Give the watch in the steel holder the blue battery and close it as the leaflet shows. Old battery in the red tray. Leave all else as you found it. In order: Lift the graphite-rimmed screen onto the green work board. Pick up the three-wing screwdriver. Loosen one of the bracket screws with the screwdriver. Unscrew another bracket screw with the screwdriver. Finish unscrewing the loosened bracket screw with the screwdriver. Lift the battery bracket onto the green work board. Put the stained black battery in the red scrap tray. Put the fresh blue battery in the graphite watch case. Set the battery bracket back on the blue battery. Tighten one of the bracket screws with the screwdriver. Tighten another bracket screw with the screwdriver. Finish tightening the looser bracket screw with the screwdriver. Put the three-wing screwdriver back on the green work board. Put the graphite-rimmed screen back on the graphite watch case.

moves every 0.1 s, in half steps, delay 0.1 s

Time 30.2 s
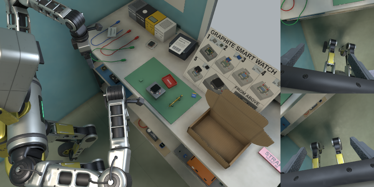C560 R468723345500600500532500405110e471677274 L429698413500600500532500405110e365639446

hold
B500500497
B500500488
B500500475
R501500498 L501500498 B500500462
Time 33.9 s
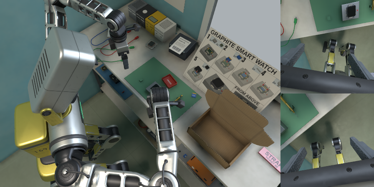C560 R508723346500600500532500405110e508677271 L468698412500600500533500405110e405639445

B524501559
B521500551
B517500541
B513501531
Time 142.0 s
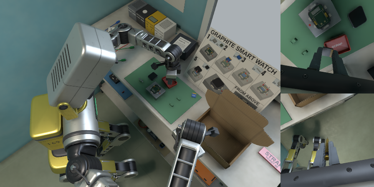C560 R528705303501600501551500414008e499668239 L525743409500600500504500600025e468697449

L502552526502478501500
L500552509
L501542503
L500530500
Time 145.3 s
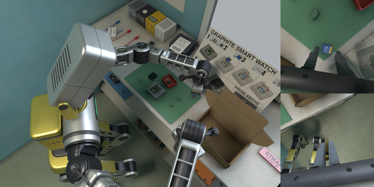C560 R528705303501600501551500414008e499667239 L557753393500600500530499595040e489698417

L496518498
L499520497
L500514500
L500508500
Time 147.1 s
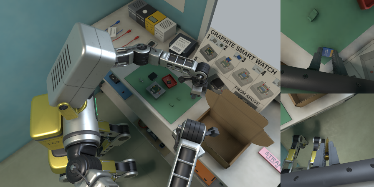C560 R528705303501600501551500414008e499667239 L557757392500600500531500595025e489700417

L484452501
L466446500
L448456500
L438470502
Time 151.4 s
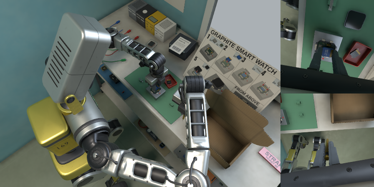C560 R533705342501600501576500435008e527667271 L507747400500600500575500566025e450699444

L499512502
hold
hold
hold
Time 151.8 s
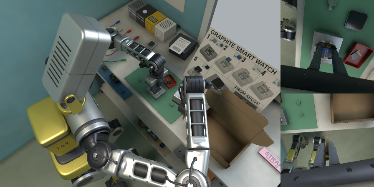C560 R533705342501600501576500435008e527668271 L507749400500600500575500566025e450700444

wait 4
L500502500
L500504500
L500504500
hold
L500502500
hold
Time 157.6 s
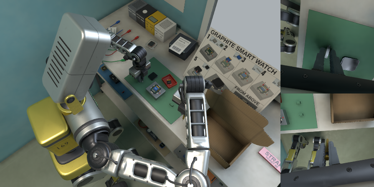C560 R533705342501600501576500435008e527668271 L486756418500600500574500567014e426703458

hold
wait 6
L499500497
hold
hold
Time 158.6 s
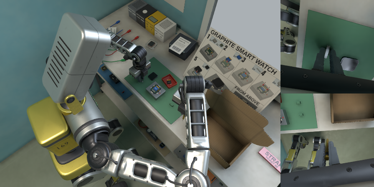C560 R533705342501600501576500435008e527668271 L486756418500600500574500567014e426703458

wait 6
L501500503
hold
hold
hold
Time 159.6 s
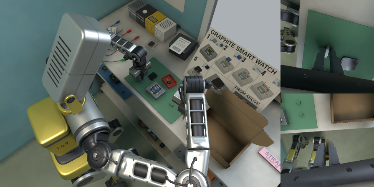C560 R533705342501600501576500435008e527667271 L486756419500600500574500567014e426703458

hold
hold
hold
hold
hold
L499500497
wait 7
L500500500500500500494
hold
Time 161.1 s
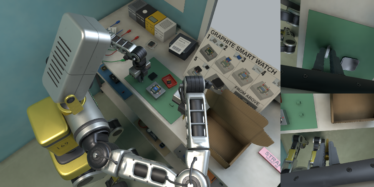C560 R533705342501600501576500435008e527668271 L486756418500600500574500567014e426703458

hold
hold
L500500500500500500497
hold
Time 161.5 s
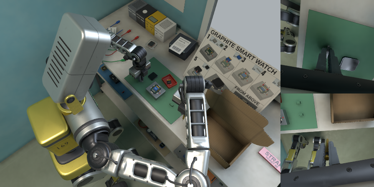C560 R533705342501600501576500435008e527668271 L486756418500600500574500567007e426703458

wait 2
L500498500
L500492500
L500478500
L503466499
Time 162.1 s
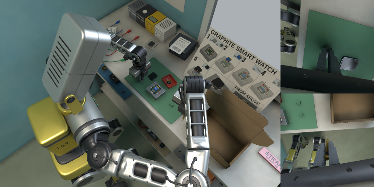C560 R533705342501600501576500435008e527668271 L486755418500600500574500567006e426702458

L515454488
L534450470
L553468453500502500500
L569488441
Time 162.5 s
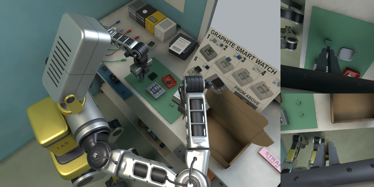C560 R533705342501600501576500435008e527667271 L490746415500600500574500567006e431699457

L572498438
L565502444
L544508462
L524514479
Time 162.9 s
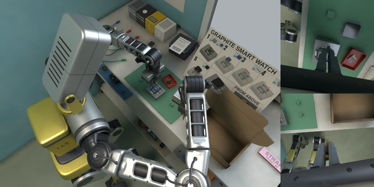C560 R533705342501600501576500435008e527667271 L504745403499600500575501566006e448698447

L509512491
hold
hold
hold
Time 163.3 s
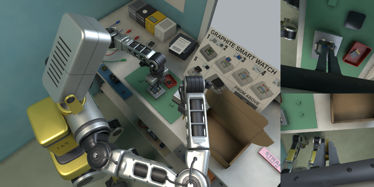C560 R533705342501600501576500435008e527667271 L507747400500600500575500566006e451699444

hold
L500504500500502500500
L500508500
hold
L500502500
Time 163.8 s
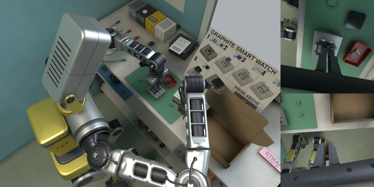C560 R533705342501600501576500435008e527668271 L507748400500600500575500566006e450700444

hold
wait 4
L500504500
L500506500
L500506500
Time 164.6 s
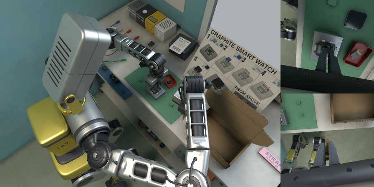C560 R533705342501600501576500435008e527668271 L507749400500600500575500566006e450700444

L500504500
L500502500
hold
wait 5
L500502500500500500508
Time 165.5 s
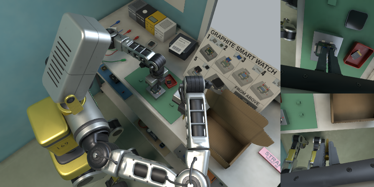C560 R533705342501600501576500435008e527668271 L507749400500600500575500566006e450700444

hold
hold
hold
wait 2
L502488501
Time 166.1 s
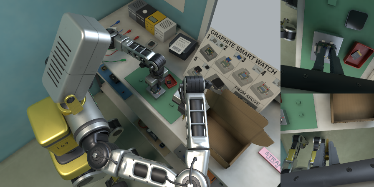C560 R533705342501600501576500435008e527668271 L507749400500600500575500566014e450700444

L501474503501502498506
L499460502502508496500
L495458504507516495511
L492468507514530491500
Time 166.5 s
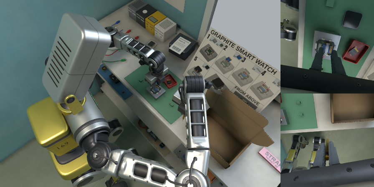C560 R533705342501600501576500435008e527668271 L507743401502600501578498563025e450698445

L491480509518546487505
L487490511522558484500
L486494513527564482506
L487496511528568481500
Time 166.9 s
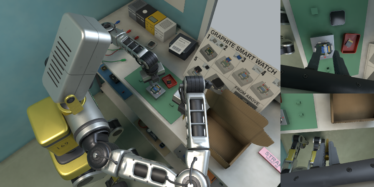C560 R533705342501600501576500435008e527668271 L505739403514598513594482530036e448693447

L487496511528568481505
L487496511528568481500
R499500502 L486494509528568481505
R493504517500494500500 L487494507528568481500
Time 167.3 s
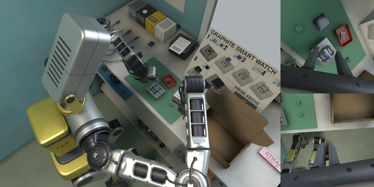C560 R533705342501600501576500435008e527668271 L502738405537591520591468476046e441691453

R486510536500488500500 L487496507526568480505
R477518558500480500500 L486496506526568480500
R468522576500474500500 L484496505528568481506
R463526589500470500500 L485494503528568481500
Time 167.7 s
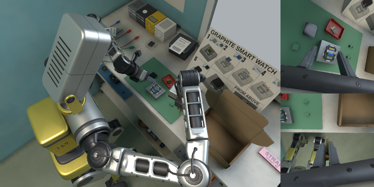C560 R529708351500600501583500444008e529667278 L499737406559580513561466429057e429689459

R462528595500470500500e509496590 L485496503528568481505
R460530594500470500500 L483496502529568479500
R460528594500468500500 L482496500529568479505e414488514
R459528596500468500500 L480496499528568481500e419480508
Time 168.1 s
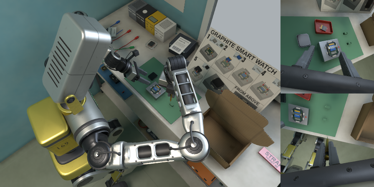C560 R521714371500600500593500464008e531667297 L495736407573569495513479403067e412689464

R462528595500468500500 L480496499525566482503
R464528592502470501500 L484496501522554484500
R466528584503472499500 L488496501515540488500
R471532564501478498500 L494498499508522493500
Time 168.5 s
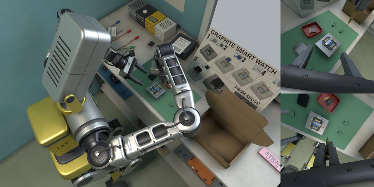C560 R513720391499600500599501487008e529669318 L492735407574562474469497405070e397685465

R483538541500486500500 L497500501504508497500
R494540520
R500536504
R500520500
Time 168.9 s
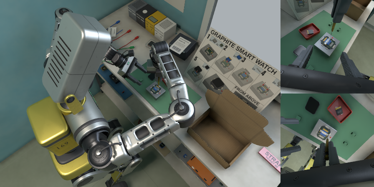C560 R510728398500600500600500496008e525673328 L491735407574561471463500407070e394684465

hold
hold
R501500498
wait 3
R500504500
R500508500
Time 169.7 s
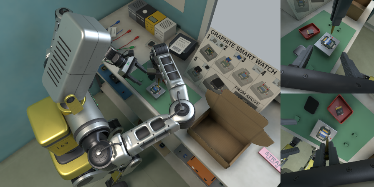C560 R510729398500600500600500495008e526675328 L491735407573561471463500407070e395684465

R500508500
R500504500
R500504500
R500504500
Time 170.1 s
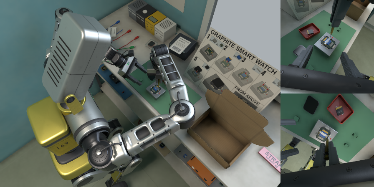C560 R510731398500600500600500495008e526675328 L491735407573561471463500407070e395684465

hold
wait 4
R502504501500544500500
R503504499500588500500
R503504499500606500500e499488497
